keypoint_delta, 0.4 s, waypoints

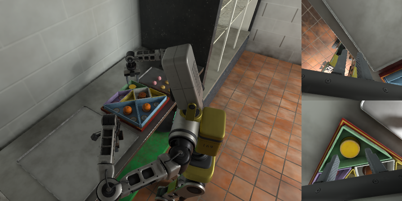R -146 951 1158, -1 100 0, 98 1 20, 60. L -189 899 573, 0 100 0, -14 0 99, 22. Base. Camera 1031, -1 70 71, 100 1 0

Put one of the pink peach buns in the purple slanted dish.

R574499527507499500494499498 L500500500 B500500500
